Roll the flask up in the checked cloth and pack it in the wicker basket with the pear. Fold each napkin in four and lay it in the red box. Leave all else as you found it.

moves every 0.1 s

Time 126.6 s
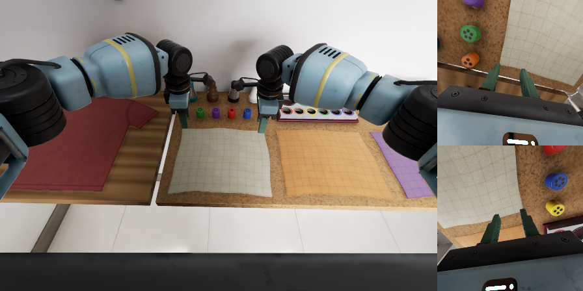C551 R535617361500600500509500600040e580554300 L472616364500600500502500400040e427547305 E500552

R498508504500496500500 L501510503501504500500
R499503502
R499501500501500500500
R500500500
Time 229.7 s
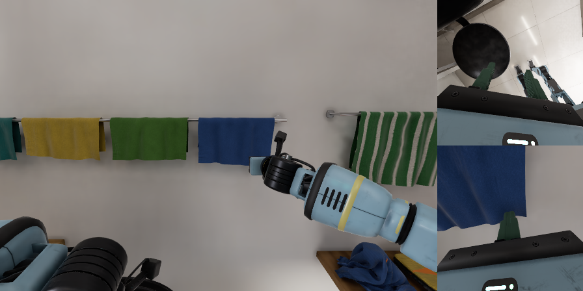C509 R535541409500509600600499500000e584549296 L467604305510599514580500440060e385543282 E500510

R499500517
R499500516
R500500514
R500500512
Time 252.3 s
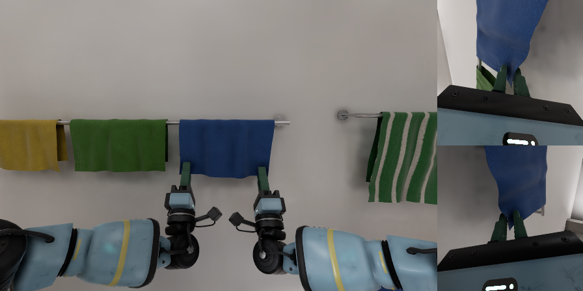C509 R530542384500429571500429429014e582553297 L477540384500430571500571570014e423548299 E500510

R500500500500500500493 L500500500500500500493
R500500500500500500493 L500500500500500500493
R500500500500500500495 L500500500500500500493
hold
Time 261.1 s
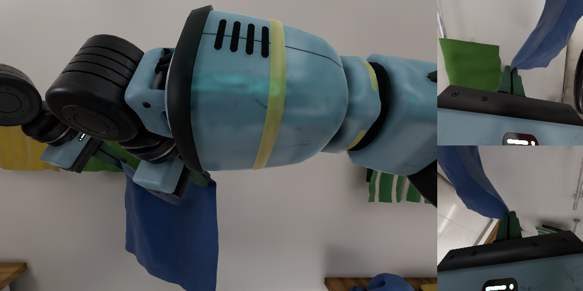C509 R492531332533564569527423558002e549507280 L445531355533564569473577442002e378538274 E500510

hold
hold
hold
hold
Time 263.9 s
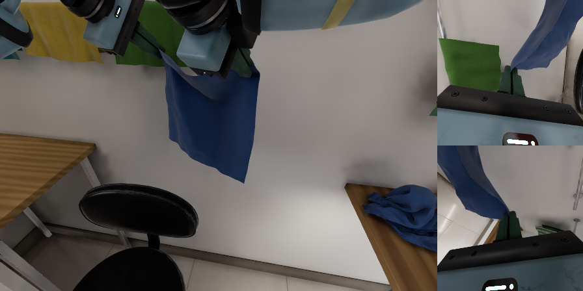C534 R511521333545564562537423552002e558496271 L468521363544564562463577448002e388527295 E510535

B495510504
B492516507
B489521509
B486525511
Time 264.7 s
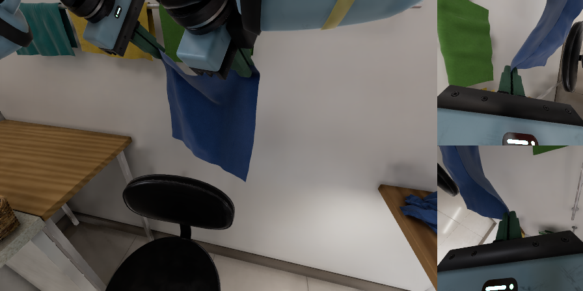C534 R511521333545564563537423552002e558497271 L468521363545564562463577448002e388527295 E510535

B481535515
B482534515
B483532514
B484529512
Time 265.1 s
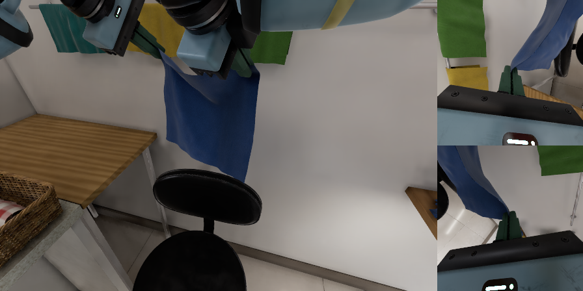C534 R511521333545564562537423552002e560497271 L468521363545564562463577448002e391527296 E510535

B486525511
B489520509
R502500500 B492515507
B495510504
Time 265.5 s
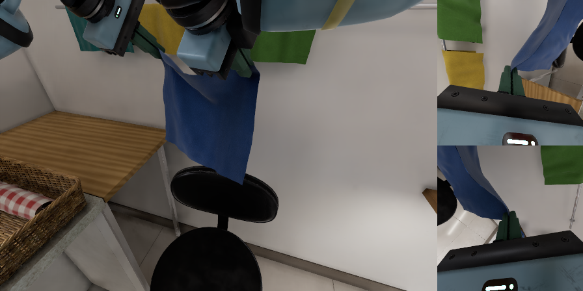C534 R511521333545564563537423552002e559497271 L468521363545564562463577448002e390527296 E510535

B498505502
B500503501
B501506503
B502512506
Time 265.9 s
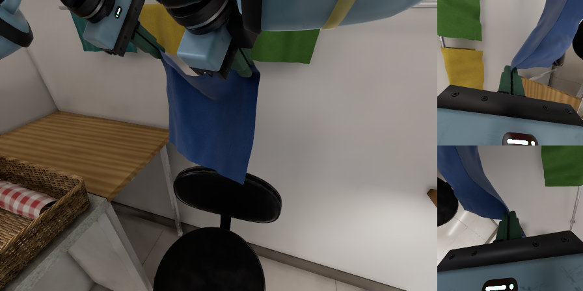C534 R511521333544564563537423552002e558496271 L468521363544564562462576448002e388527295 E510535

B503518509
B504523512
B505527514
B506530515
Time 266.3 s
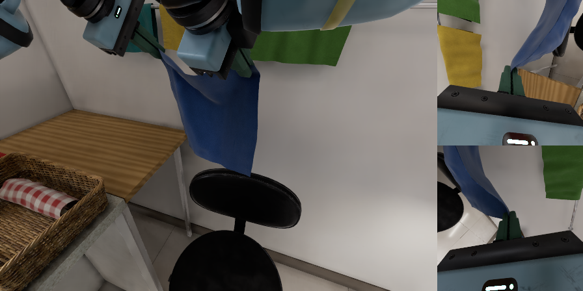C534 R511521333545564563537423552002e560497270 L468521363545564562463577448002e390527295 E510535

B506533516
B507535517
B507536518
B506535518
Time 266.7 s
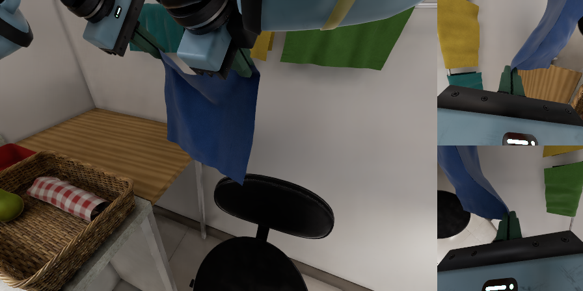C534 R511521333545564562537423552002e560496270 L468521363545564562463577448002e391527295 E510535

B506534517
B506533516
B506530515
B505527514
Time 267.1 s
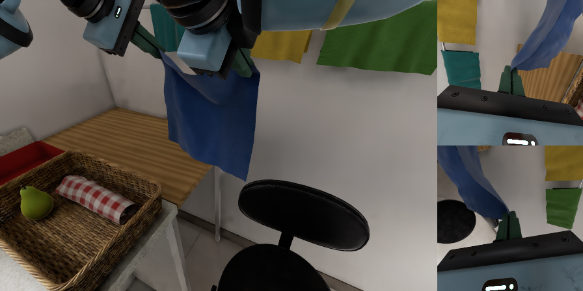C534 R511521333545564562537423552002e560496270 L468521363545564562463577448002e391527295 E510535

B504523512
B504518509
B503513507
B501508504
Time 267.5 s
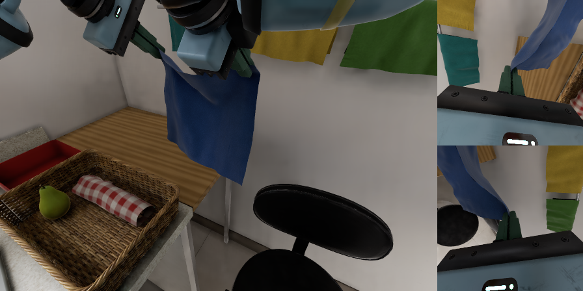C534 R511521333545564562537423552002e559496271 L468521363545564562463577448002e389527295 E510535

B501504502
B507505505
B516513511
B526522517
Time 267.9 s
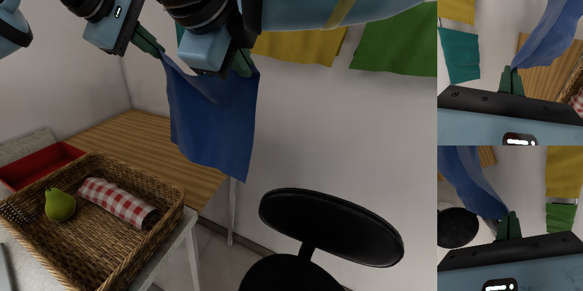C534 R511520333544564563537423552002e558497270 L468520363544564563462577448002e389527296 E510535

B532528521
B535531524
B535530524
B531526521
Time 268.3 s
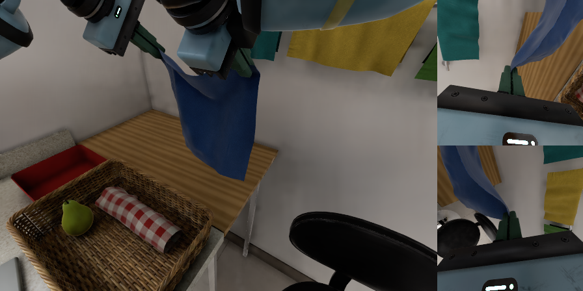C534 R511521333545564562537423552002e560496268 L468521363545564562463577448002e391527294 E510535

B524521516
B515513511
hold
hold
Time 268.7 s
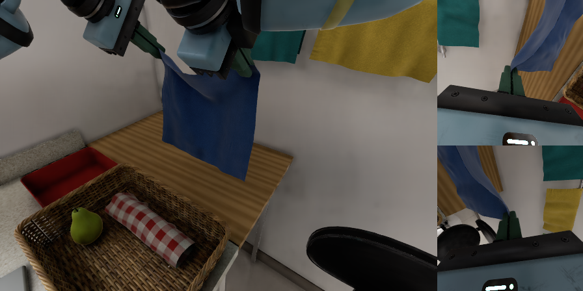C534 R511521333545564562537423552002e558496270 L469521363545564562463576447002e389527295 E510535

hold
hold
hold
hold
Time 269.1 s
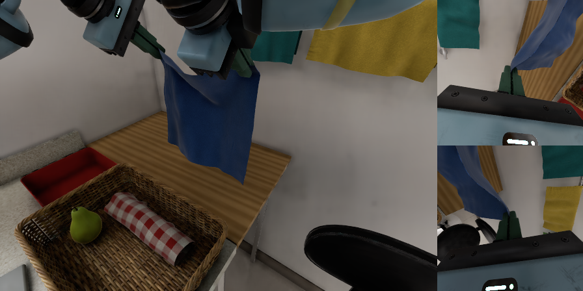C534 R511521333545564563537423552002e558497271 L468521363544564562463577448002e388527295 E510535

hold
hold
hold
hold
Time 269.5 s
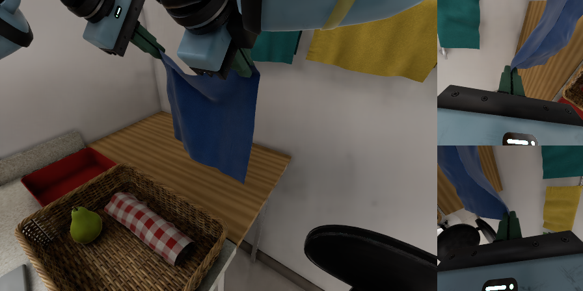C534 R511521333545564563537423552002e558497271 L468521363545564562463577448002e388527295 E510535

hold
hold
hold
hold
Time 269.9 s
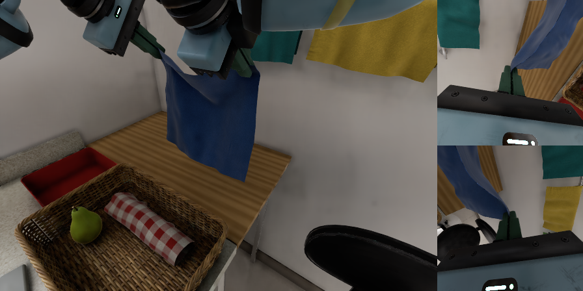C534 R511521333545564563537423552002e558497271 L468521363545564562463577448002e388527295 E510535

hold
hold
hold
hold
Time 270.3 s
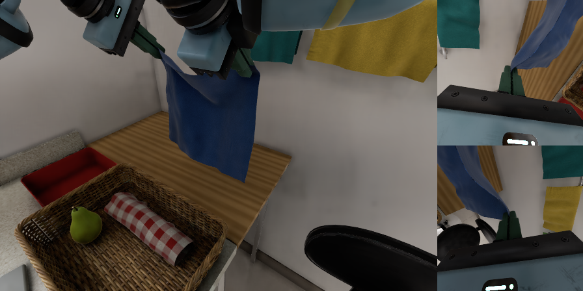C534 R511521333545564562537423552002e558497271 L468521363545564562463577448002e388527295 E510535

hold
hold
hold
hold
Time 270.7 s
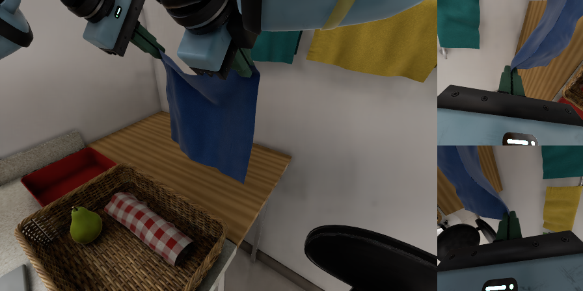C534 R511521333545564562537423552002e558497271 L468521363545564562463577448002e388527295 E510535

hold
hold
hold
hold
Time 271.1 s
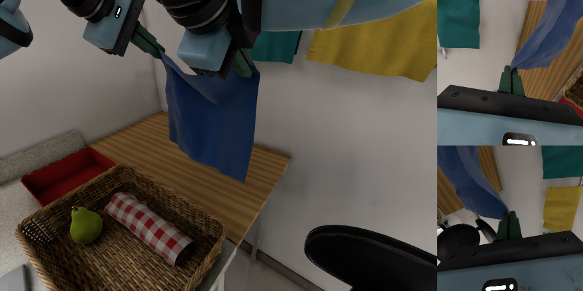C534 R511521333545564563537423552002e558497271 L468521363545564562463577448002e388527295 E510535

hold
hold
R500504500 L500504500
R499509501 L499509501
R499516502 L498516502
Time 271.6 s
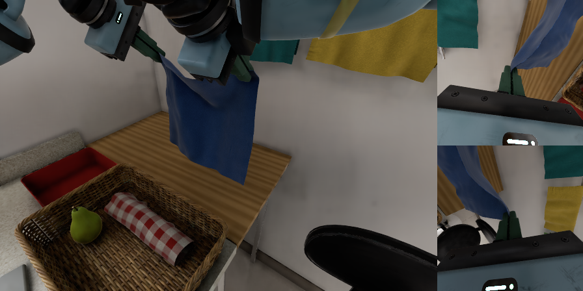C534 R511524333545564563537423552002e558497272 L468524364544564562463577448002e388528295 E510535

R498522502 L499522502
R498525502e501503502 L499525502501500499500
R499526502501499499500e498498499 L499526502
R499525502e501503502 L499525502
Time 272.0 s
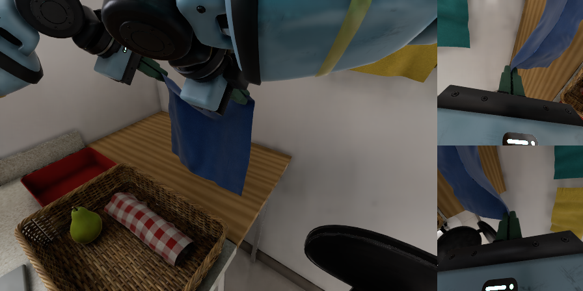C534 R510535334545563564536422551002e558499273 L468535364545563563463577449002e384534294 E510535

R500525502e500508506 L499525503501499500500
R501526503500500500500e499509507 L500526504501499499500
R501525503501500500500 L501525503
R501524503501500500500 L501524503501500499500
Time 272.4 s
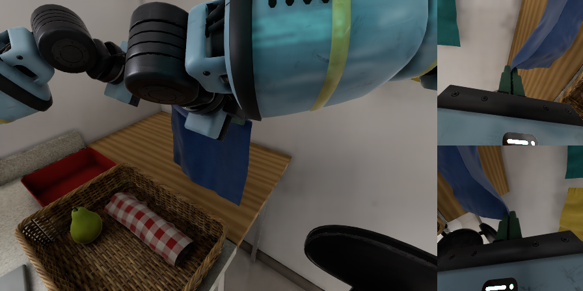C534 R511546335545562564536422551002e559503276 L468546366545562564464578449002e382539293 E510535

R502525504501500499500 L502525504
R504524506501500499500 L504524506501500499500
R506524508501500499500 L506524508502500499500
R507523510501500499500 L507523510
